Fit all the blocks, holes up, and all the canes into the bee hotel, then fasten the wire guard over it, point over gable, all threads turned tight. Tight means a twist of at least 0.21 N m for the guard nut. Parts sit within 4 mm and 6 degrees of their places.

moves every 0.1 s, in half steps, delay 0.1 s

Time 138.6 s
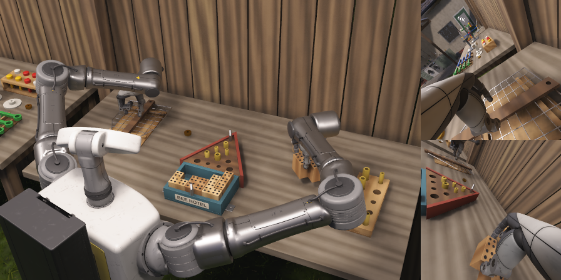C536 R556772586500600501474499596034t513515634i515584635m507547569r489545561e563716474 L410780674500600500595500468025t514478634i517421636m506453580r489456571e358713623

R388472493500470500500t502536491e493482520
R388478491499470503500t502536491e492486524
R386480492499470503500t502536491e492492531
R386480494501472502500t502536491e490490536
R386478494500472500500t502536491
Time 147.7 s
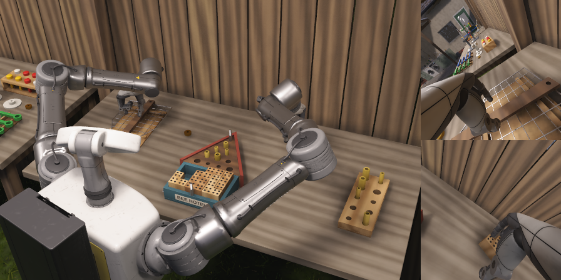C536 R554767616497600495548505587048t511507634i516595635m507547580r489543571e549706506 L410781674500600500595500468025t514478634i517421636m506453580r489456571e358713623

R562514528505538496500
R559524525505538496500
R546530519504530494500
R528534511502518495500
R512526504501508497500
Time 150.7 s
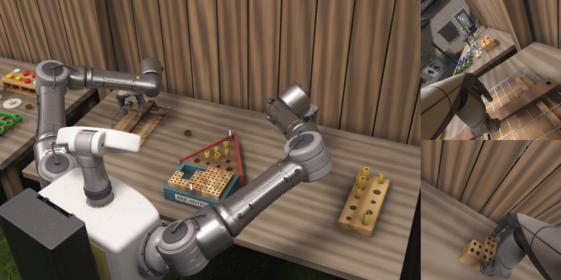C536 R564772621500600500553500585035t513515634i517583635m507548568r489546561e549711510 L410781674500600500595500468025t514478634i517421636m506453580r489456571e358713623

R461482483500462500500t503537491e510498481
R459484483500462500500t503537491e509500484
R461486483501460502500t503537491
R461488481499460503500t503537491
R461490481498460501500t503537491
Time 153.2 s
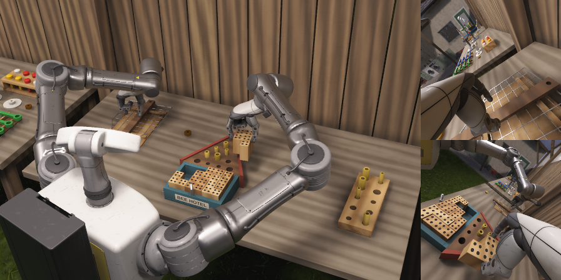C536 R511762602499600500406499533035t513515634i517583635m507549568r489547560e551719510 L410781674500600500595500468025t514478634i517421636m506453580r489456571e358713623

R461492481500462500500t504537491
R461490481500460500500t504537491
R459492481498460501500t504537491
R459492483498462501500t504537491
R459492483500462500500t504537491
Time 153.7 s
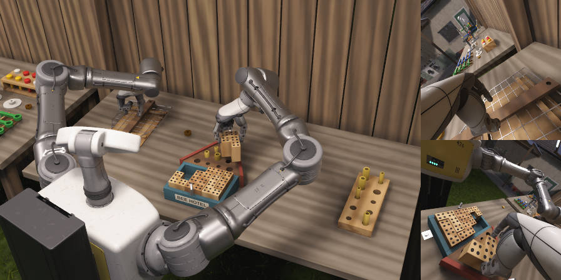C536 R500760598499600500400499499035t513515634i517583635m507549568r489547560e546720517 L410781674500600500595500468025t514478634i517421636m506453580r489456571e358713623

R459490481500460500500t504537491
R459492481500460500500t504537491e469498537
R459492481500462500500t504537491e469498537
R459492481500462500500t504537491e469498535
R459492481498460501500t504537491e466500534
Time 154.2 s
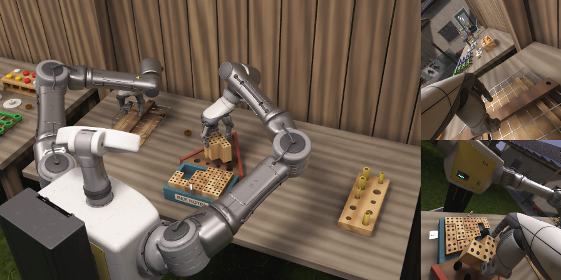C536 R489759594499600500407499464035t513515634i517583635m507549568r489547560e540720525 L410781674500600500595500468025t514478634i517421636m506453580r489456571e358713623

R459492483498460501500t504537491
R459492483500462500500t504537491
R459496481500462500500t504537491
R459498481500460500500t504537491
R461500483500460500500t504537491
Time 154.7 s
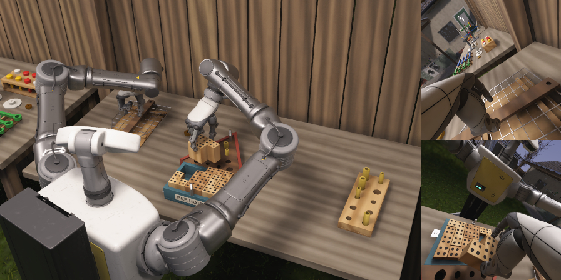C536 R478758589499600499428499431035t513515634i517583635m507549568r489547560e531721534 L410781674500600500595500468025t514478634i517421636m506453580r489456571e358713623

R461508483500460500500t504537491e464502529
R464516484500464500500t504537491e466492524
R473522487500474500500t505537491e474488516
R486522490500486500500t505537491e486498509
R493516494t505537491e494506507
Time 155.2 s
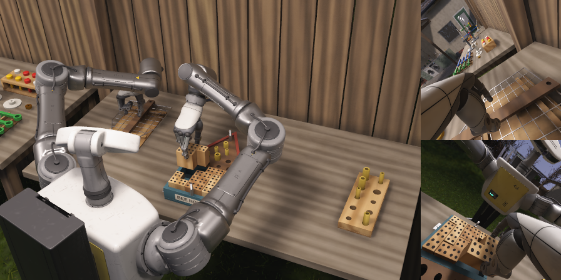C536 R470762587500600499449499414035t513515634i517583635m507549568r489547560e525719538 L410781674500600500595500468025t514478634i517421636m506453580r489456571e358713623

Rt505537491
R500500496500500500500t505537491
Rt505537490
Rt505537490
R500500500t505537491
R501504502501502504500t505536491
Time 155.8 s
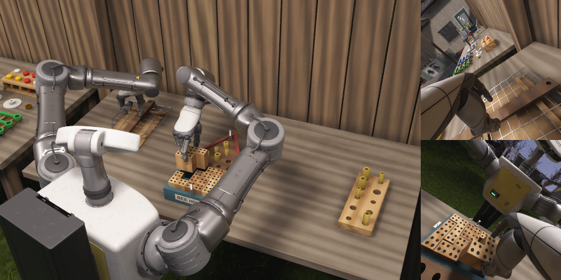C536 R470764586500600499450499414035t513516634i517584635m507549568r489547560e524720539 L410781674500600500595500468025t514478634i517421636m506453580r489456571e358713623

R502508499t505536491
R501512497t505536491
R500510496t505536491
R499508496t505536491
Rt505536491
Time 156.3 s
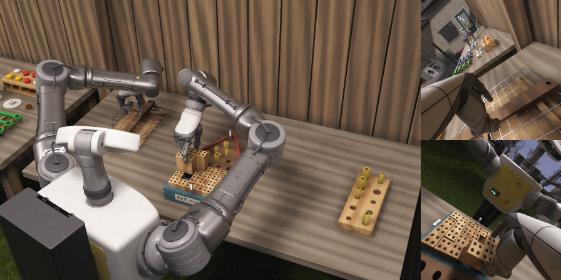C536 R470766587498600499449498414035t513515634i517584635m507549568r489547560e525722538 L410781674500600500595500468025t514478634i517421636m506453580r489456571e358713623

Rt505536491
R501498497t505536491
Rt505536491
R500502496t505536491
R500518496502500499500t505536491
R499538496t505536491
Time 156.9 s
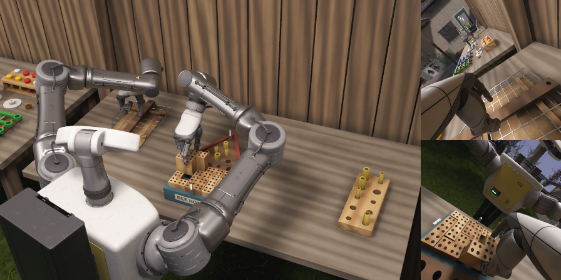C536 R470768587498600499449499414035t513515634i517584635m507549568r489547560e525723538 L410781674500600500595500468025t514478634i517421636m506453580r489456571e358713623

R499548496502498499500t505536491e500526504
R500550496t504528494i502473494
R500542496502500499500t501510499i500491499
R500532496t500499500i500501500
hold
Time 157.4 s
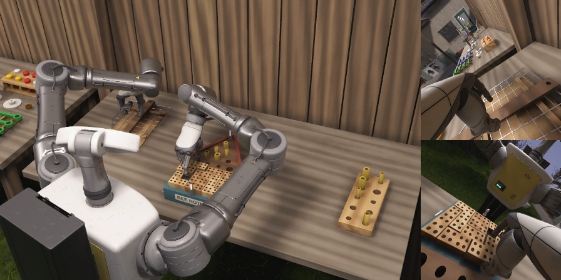C536 R470780587499600500450500414036t513515634i517585635m507549568r489547560e526729539 L410781674500600500595500468025t514478634i517421636m506453580r489456571e358713623

R499502496t500499500
Ri501500500
R501496497t500498500i501502500
R501474497t499494500i500507500m500499504r500499503
R503452497500502500500t500501500i499499500m500499513r500497511
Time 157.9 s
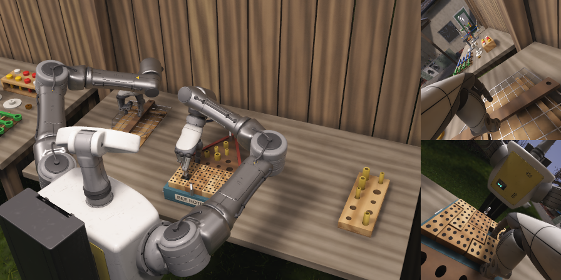C536 R470781587499600501450500414040t512512634i518587635m507548568r489547560e526730539 L410781674500600500595500468025t514478634i517421636m506453580r489456571e358713623

R514442491500510500500t501506500i499493500e507466491
R528448483500520500500t502510500i499488500e528466472
R545464477500530500500t502510500i500489500
R556484472500536500500t501508500i499495500
R560496471500540500500t501507500i500495500
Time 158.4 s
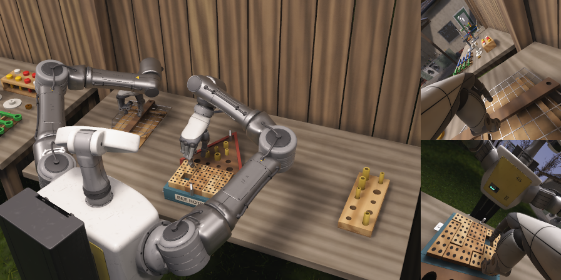C536 R476769584500600501436500423026t514520634i517577636m507547580r489544571e532723533 L410781674500600500595500468025t514478634i517421636m506453580r489456571e358713623

R559498469500540500500t500501500i501494499
R559498469498540501500t501515497i503479495m500500497r500500498e554496434
R559500469498540501500t500501500i499500500m499500500r500499500
R560500471500540500500t500501500i499503501r500500501
R560500471500540500500t499496501i498511502r500500501
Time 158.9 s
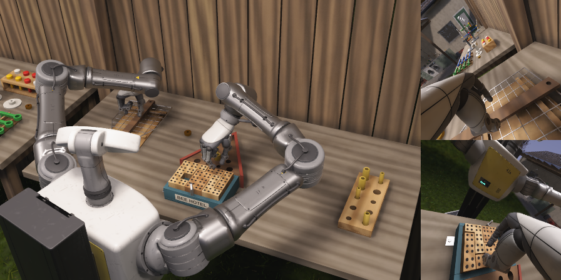C536 R492769576500600501413500451012t515529633i517567634m507547579r489543571e547722516 L410781674500600500595500468025t514478634i517421636m506453580r489456571e358713623

R560500471500540500500
R560500471500540500500e535496429
R559500469500538500500e531494428
R559498469500540500500e527492425
R560500471500540500500e524494427
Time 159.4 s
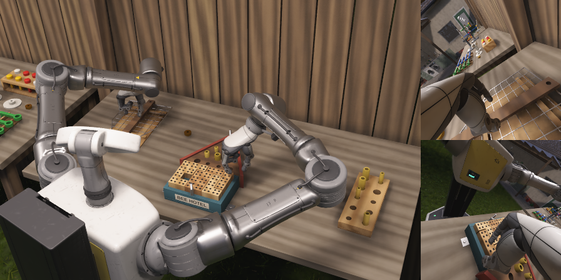C536 R507770569500600501401500485018t515527634i516574635m506548580r489543571e558721496 L410781674500600500595500468025t514478634i517421636m506453580r489456571e358713623

R560498471500540500500
R558500472500538500500
R557500470500540500500
R559500469500540500500
R560500471500540500500
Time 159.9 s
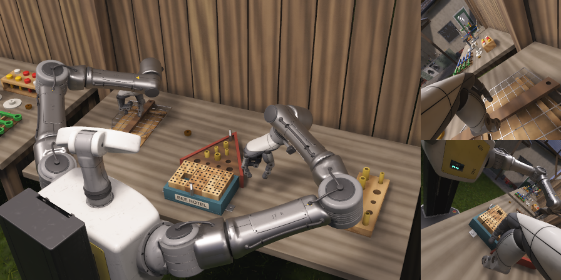C536 R523770562500600500402500522018t515527634i516574635m506548580r489543571e563720477 L410781674500600500595500468025t514478634i517421636m506453580r489456571e358713623

R558500472500540500500e503490435
R558500472500540500500e500488438
R558498472502538499500
R559500469500538500500
R557500470499540498500
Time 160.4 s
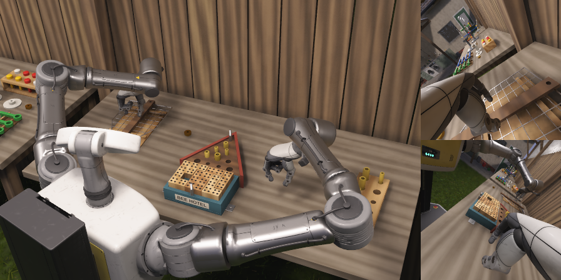C536 R538770555500600500416500555018t515527634i516574635m506548580r489543571e564717459 L410781674500600500595500468025t514478634i517421636m506453580r489456571e358713623

R558500472499540498500
R558500472500540500500
R558500472500540500500
R558500472502540499500e490492457
R558498472501540497500e489490459
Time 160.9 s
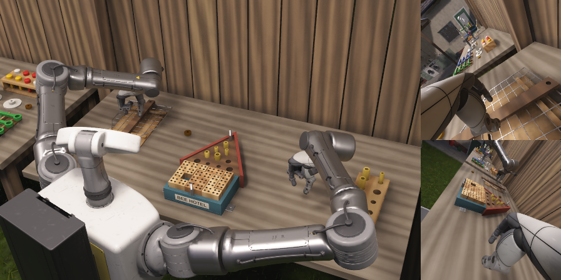C536 R556771548500600500445500583018t515527634i516574635m506548580r489543571e562715442 L410780674500600500595500468025t514478634i517421636m506453580r489456571e358713623

R558498472499540498500e488490464
R558500472500540500500
R558500472500538500500
R558500472500538500500
R556500472499540498500
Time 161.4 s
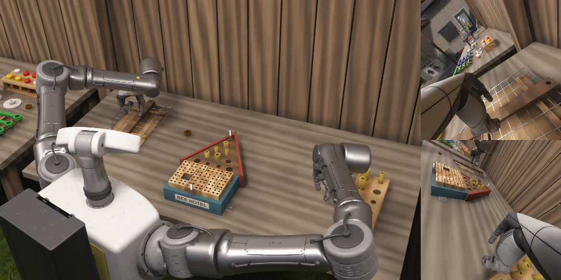C536 R570771541499600500474500596018t515527634i516574635m506548580r489543571e559714433 L410781674500600500595500468025t514478634i517421636m506453580r489456571e358713623

R556498472499540498500
R555498471499540498500
R558500472501540497500
R558500472502540499500
R558500472500540500500
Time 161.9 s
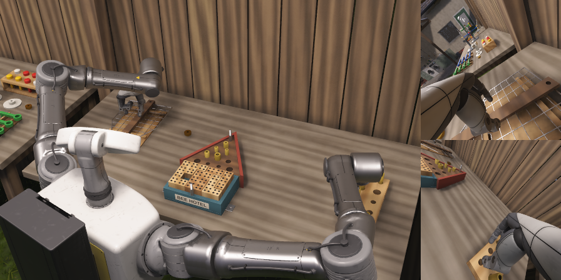C536 R587771534499600500514500599018t515527634i516574635m506548580r489543571e556714425 L410780674500600500595500468025t514478634i517421636m506453580r489456571e358713623

R556502472499540498500
R554504473499538498500
R545510477499532498500
R530516484499522498500
R514514492
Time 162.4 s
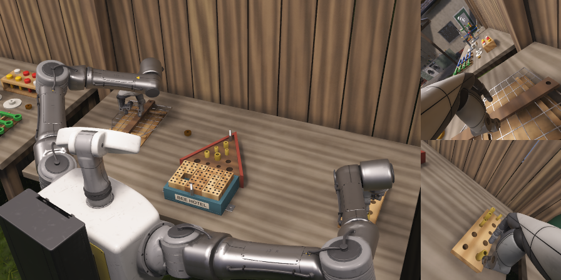C536 R599773528499600499541501591018t515527634i516574635m506548580r489543571e555714423 L410780674500600500595500468025t514478634i517421636m506453580r489456571e358713623

R503504497502504499500
hold
hold
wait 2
R496498501
hold
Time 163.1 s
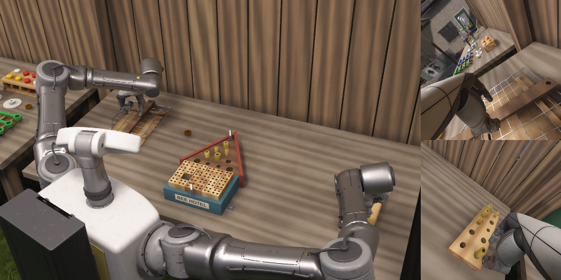C536 R600774527500600500544500590018t515527634i516574635m506548580r489543571e555715423 L410780674500600500595500468025t514478634i517421636m506453580r489456571e358713623

R496498501
hold
hold
hold
R497516499t501503500i500498500
R497532499t501505500i500496500
